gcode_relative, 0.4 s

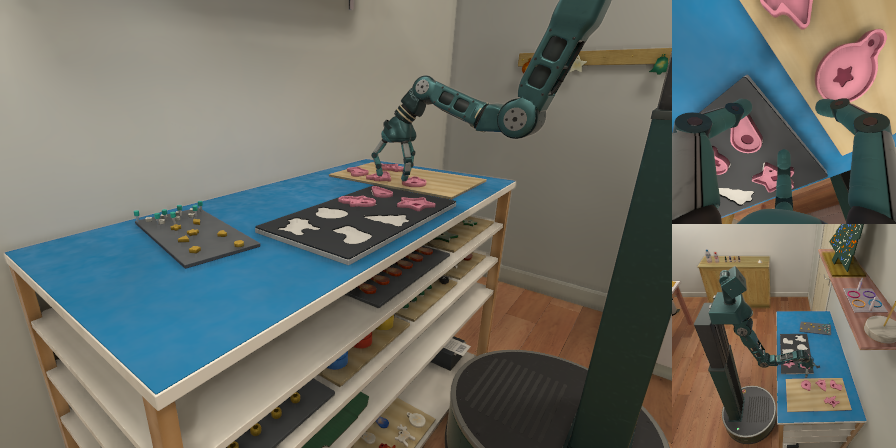R 510 29 844, -1 0 -100, -90 -44 0, 84, tips 0 -51 153, 43 25 152, -44 25 152. Base. Camera -126 1043 1115, 61 -71 -34, -76 -65 -1

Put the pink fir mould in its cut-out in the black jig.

G91 G1 X78.8 Y-62.7 Z0.0 A0.5 B0.0 C-7.1 S85.0
